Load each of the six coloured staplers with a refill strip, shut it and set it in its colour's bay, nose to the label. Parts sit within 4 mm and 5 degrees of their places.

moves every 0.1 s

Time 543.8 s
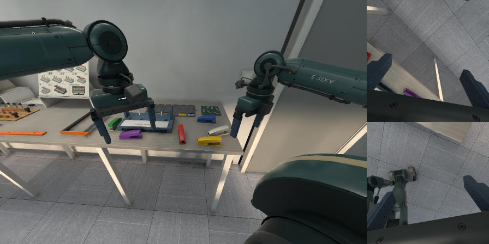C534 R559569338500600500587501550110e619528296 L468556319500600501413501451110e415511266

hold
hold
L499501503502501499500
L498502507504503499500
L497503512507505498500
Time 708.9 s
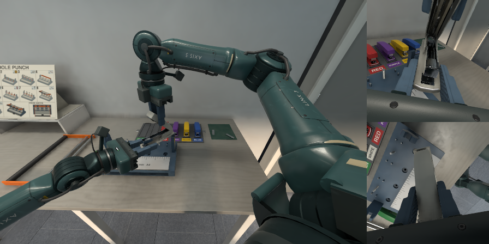C534 R483559339499600499570500429031e557518335 L476576333570518569570500429034e387571240

R521490520
R522495521
R522500522
R523505523
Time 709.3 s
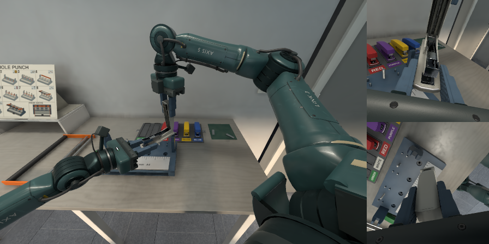C534 R491556348499600499570500429030e564518334 L476576333570519569570501429034e387571240

R522509522500500499500
R520513520497500502500
R519517519494500506500
R515520515487500513500
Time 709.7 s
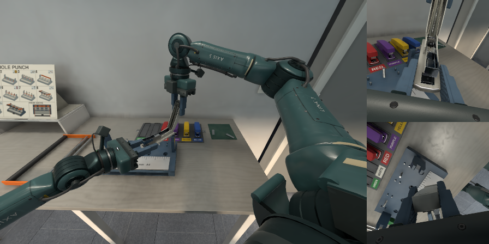C534 R499561356493599493570500429031e572524334 L476576333570520569570500429034e387570240

R512521512480500519500
R509520509478500522500
R507519507479500521500e518523496
R504517504482500518500
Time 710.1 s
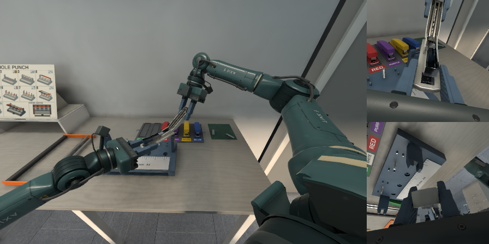C534 R503569359464586465570500429030e581535333 L476576333570520569570500429034e387571240

R502515502485500515500
R500514500487500512500
R499511500489500510500
R499507500494500506500
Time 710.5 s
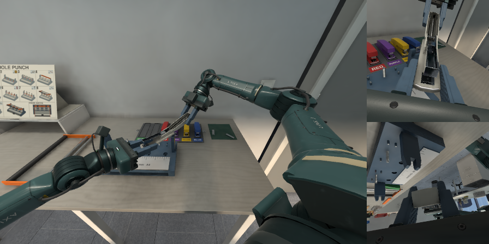C534 R503575359448569449570500429030e583542332 L476576333570520569570500429034e387570240

R500503500498500502500
R500501500
hold
hold
R500502500500500499510
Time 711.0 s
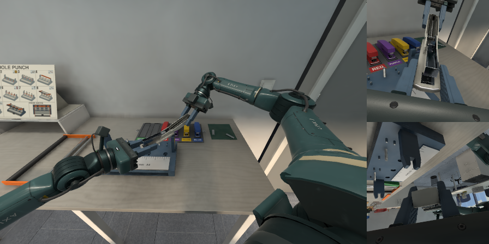C534 R503575359446567448570501429030e583543332 L476576333570520569570500429034e387571240

hold
hold
hold
R504495504
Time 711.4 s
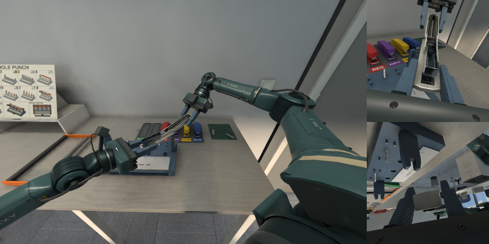C534 R503576359447567448570500429040e583543332 L476576333570519569570501429034e387571240

R512485511
R517474517
R518466518
R523474517499504495500
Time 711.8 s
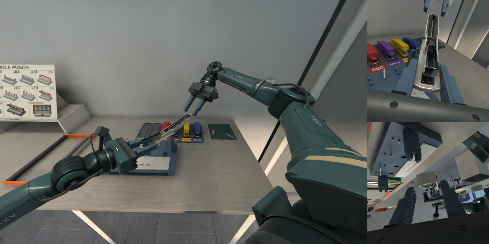C534 R510564366447567448570500428040e581540333 L476576333570519569570501429034e387571240

R531492516498511486500
R538512516497517479500
R539527516497520477500
R538535516498521478500e514499493
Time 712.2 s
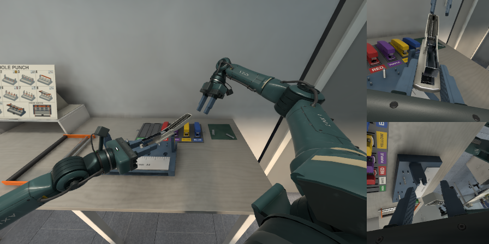C534 R526571373457580458546479414040e585538331 L476576333570519569570501429034e387570240

R537537516499522478500
R537536516500524479500
R537537517501525480500
R538537517502525481500
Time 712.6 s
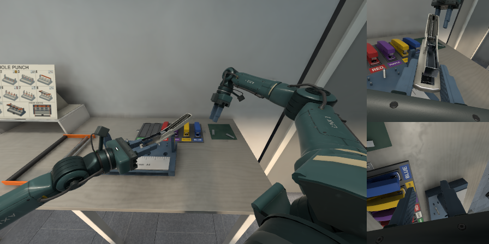C534 R542586380470591471506471404040e590538329 L476576333570519569570501429034e387570240

R538536517503525482500
R538535516504526483500
R538535516505526483500
R538535517506526485500
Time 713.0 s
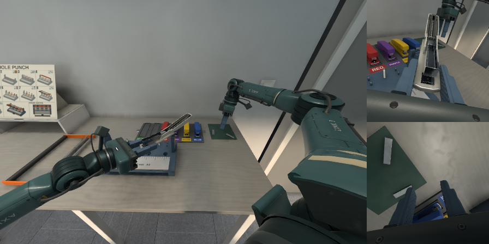C534 R559601387485598485464480409040e594541326 L476576333570519569570501429034e387570240

R538535517507527486500
R536533516508526487500
R531529514508523489500
R523521510506517493500
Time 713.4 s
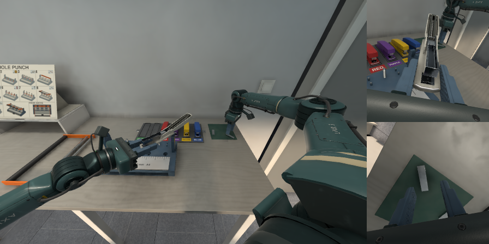C534 R573615393499600498432498427040e597544324 L476576333570519569570501429034e387570240

R511509504503508497500
R503501501
hold
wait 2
R499500500500500500483
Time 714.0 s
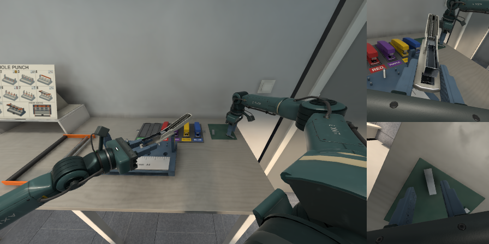C534 R575616394501600500429500430040e597545324 L476576333570519569570501429034e387570240

hold
hold
hold
hold
hold
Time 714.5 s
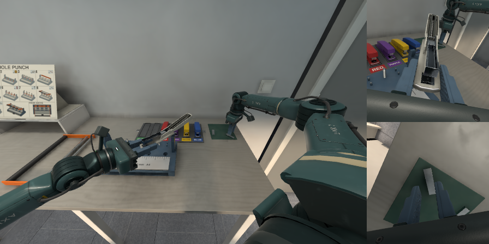C534 R575616394501600500429500430023e597545324 L476576333570519569570501429034e387570240

R500503498
R501508495500501499500
R502511494500502499500e503499499
R501511496
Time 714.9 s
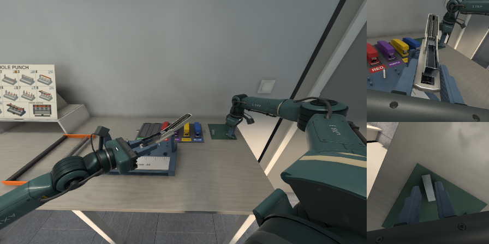C534 R575619392502600500428501431023e598545323 L476576333570519569570501429034e387570240

R500508498
hold
hold
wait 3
R500499500500501500500
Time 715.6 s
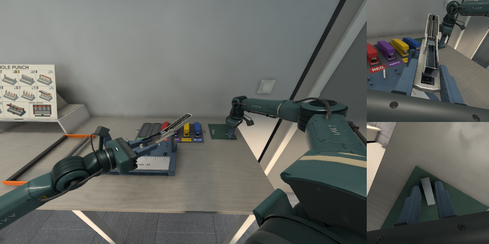C534 R575621392501600500428501431023e598545323 L476576333570519569570501429034e387570240

R500498500499501500500
hold
hold
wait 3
R500500500500500500484
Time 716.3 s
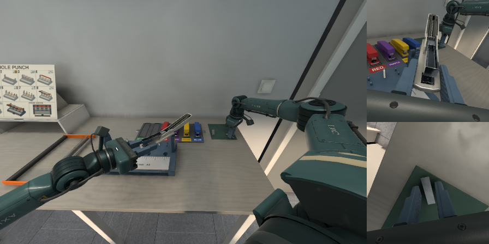C534 R575620392501600499427500431023e598545324 L476576333570519569570501429034e387570240

hold
hold
hold
hold
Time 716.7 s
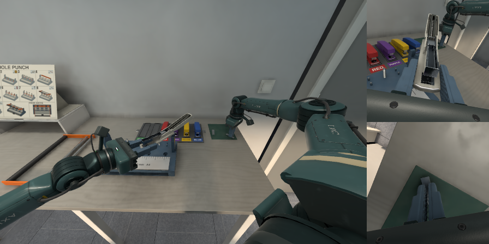C534 R575620392501600499427500431005e598545324 L476576333570519569570501429034e387570240

hold
R497492498500498500500
R491478494500495500500
R483468489499491499500
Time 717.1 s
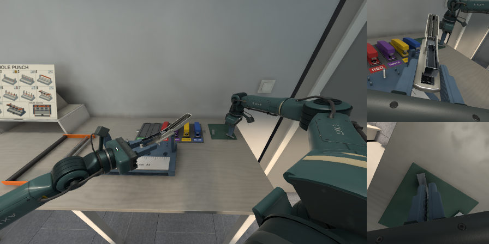C534 R572614390501600499431500428005e599544323 L476576333570519569570501429034e387570240

R476465485498487499500
R471466483497484499500
R470466482497483499500
R469466481497483499500
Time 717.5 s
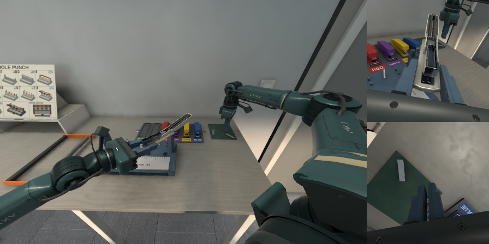C534 R560600383504600496449499414005e599540322 L476576333570519569570501429034e387570240

R469466481496483500500
R470466481496484500500
R471466481497484500500e490486506
R470466481497483500500
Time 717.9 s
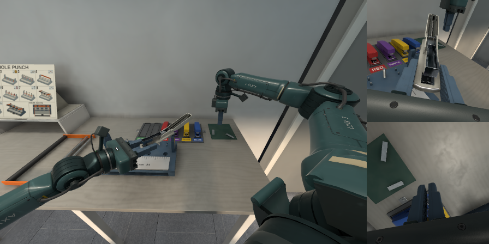C534 R547585375505600493471495404005e596536324 L476576333570519569570501429034e387570240

R470466482496483500500
R470467482496484500500
R469466481496484500500
R469467481496484501500
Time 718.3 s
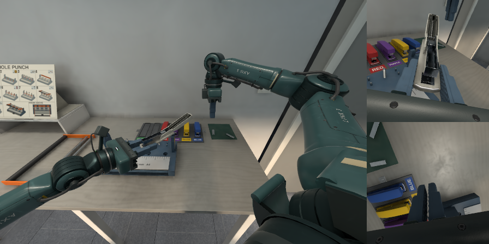C534 R534571367508599489495489401005e590530328 L476576333570519569570501429034e387570240

R468469481496483501500
R467475480496483501500e478477505
R465480479496484501500e477471502
R464485478496484501500e475477503
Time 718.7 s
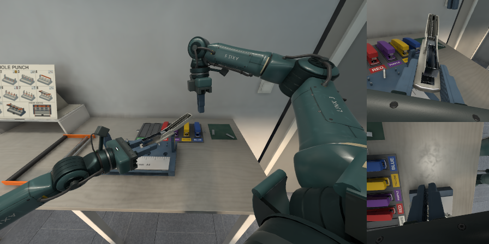C534 R520560359509599485519484403005e580521330 L476576333570519569570501429034e387570240

R462491477496484501500e473488506
R460496476496484502500e471493507
R458499475496484502500e468495507
R458501475496484502500e467496506
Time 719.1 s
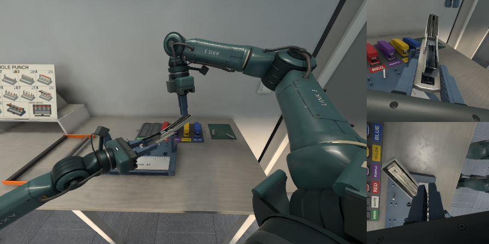C534 R502559348511598482542479412005e568517333 L476576333570519569570501429034e387571240

R458503476495484502500e466498505
R459506475495484502500e465500504
R459509475496484503500e464501503
R464513478496486503500
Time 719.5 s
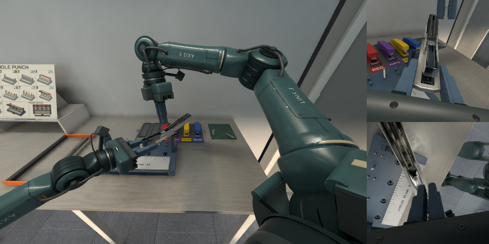C534 R485562338513597479563476426005e553516334 L476576333570519569570501429034e387570240

R472520484497489502500
R483519490498494501500
R492510496499498501500
hold
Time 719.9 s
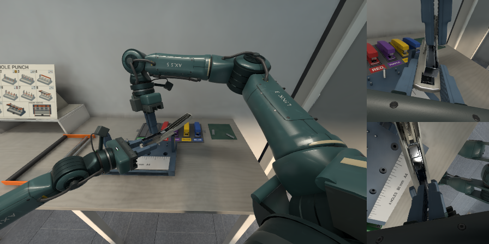C534 R478568334513596477568474432005e545519335 L476576333570519569570501429034e387570240

hold
hold
hold
R507488506501505499535
R515477513503511498500
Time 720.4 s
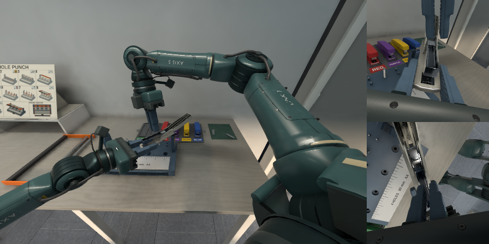C534 R480564336513597478565475428012e546519335 L476576333570519569570501429034e387570240

R526476523504519497500
R534484531505525496500
R539491536506529495500
R539495536506529495500
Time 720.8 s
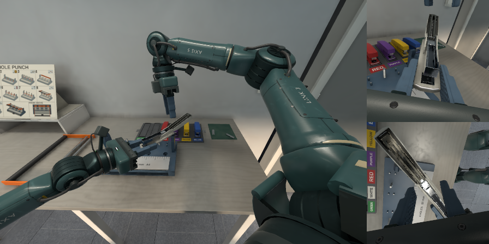C534 R494558349511598481532478408040e557516334 L476576333570519569570501429034e387570240

R539498536506529496500e527497496
R539500536506529496500
R539503536506530496500
R539507536506531497500
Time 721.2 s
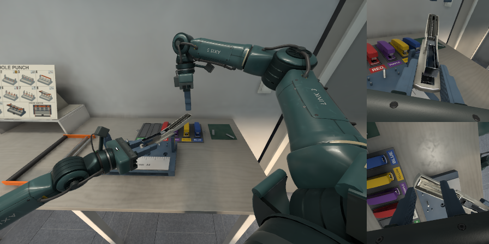C534 R511559365509598485489486402040e567516332 L476576333570519569570501429034e387571240

R537513535506532497500
R535521533506533497500
R532530530505532497500
R529536528505531498500
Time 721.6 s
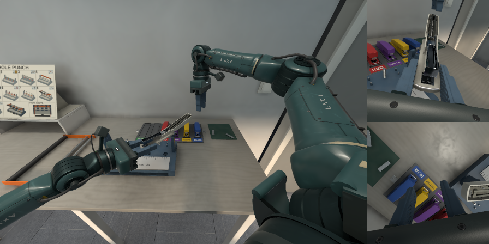C534 R526569378506599489444494417040e575521332 L476576333570519569570501429034e387571240

R526540525505531499500e513513499
R523541523505530499500
R523542522504530499500
R523543523504530499500
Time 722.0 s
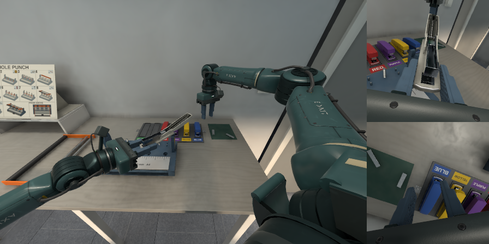C534 R536587388504600493414500450040e580527332 L476576333570519569570501429034e387570240

R524543523504530500500
R523542522504529501500
R523543522504530501500
R522542522503529501500
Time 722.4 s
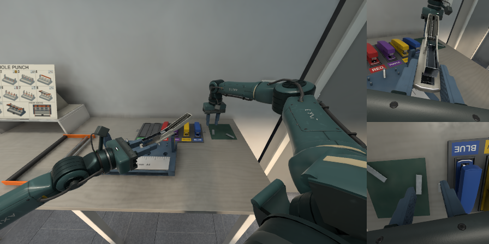C534 R547605398501600498400501492040e580535333 L476576333570519569570501429034e387570240

R519540518502524500500
R513534513502517500500
R506520507502509500500
R502507503
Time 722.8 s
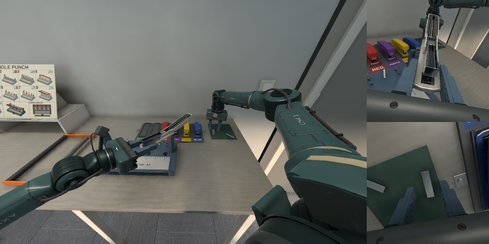C534 R551616402500600500401500513040e577542335 L476576333570519569570501429034e387570240

R500500500
hold
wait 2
R500500500500500500483
hold
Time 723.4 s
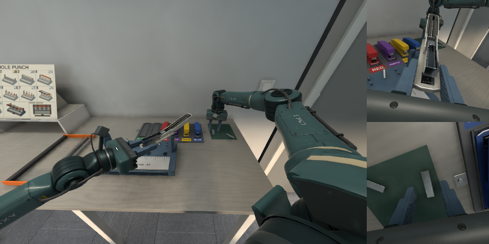C534 R551616402500600500401500513038e578542335 L476576333570519569570501429034e387570240

hold
hold
hold
hold
R500503500499500500500
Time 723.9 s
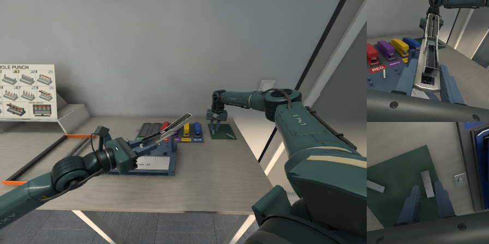C534 R551617402500600500401500513023e578542335 L476576333570519569570501429034e387570240

R499508499498500500500
R499511499497500500500
R499510499
R500507500
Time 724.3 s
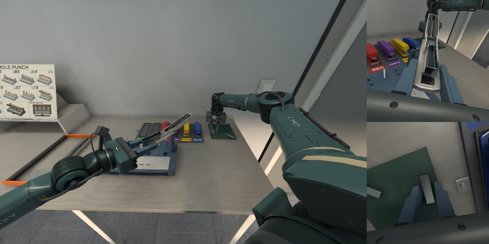C534 R551621402500600497401501513023e575544335 L476576333570519569570501429034e387570240

hold
hold
hold
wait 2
R500500500500500500485
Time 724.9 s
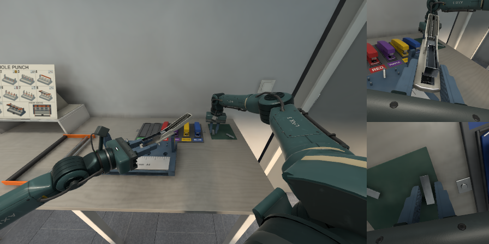C534 R551621402500600497401501513023e575544336 L476576333570519569570501429034e387570240

hold
hold
hold
hold
R500500500500500500495
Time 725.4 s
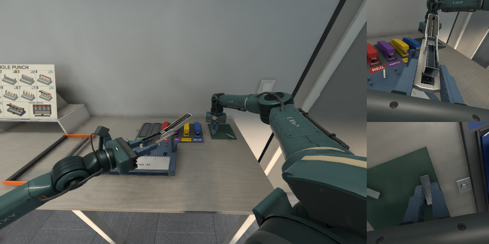C534 R551621402500600497401501513012e575544336 L476576333570519569570501429034e387570240

R499491498500499500500
R496475496500496500500
R491461491499488500500e508477496
R483456484498478499500
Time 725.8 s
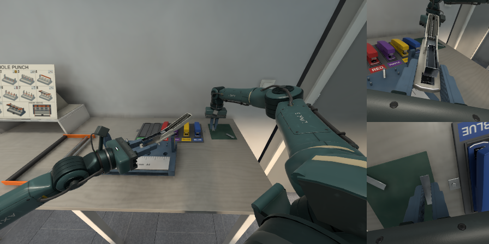C534 R548609399501600496400501500012e577539335 L476576333570519569570501429034e387570240

R478455478497472499500
R477456476497470500500
R476456476496469501500
R475457476496469501500
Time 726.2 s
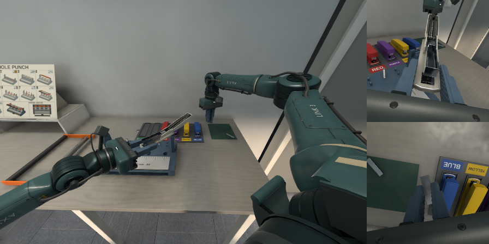C534 R538591390503600493410500457012e580530333 L476575333570519569570501429034e387570240

R474457476496469501500
R475456476496469501500
R475457476496470501500
R474458475495469502500
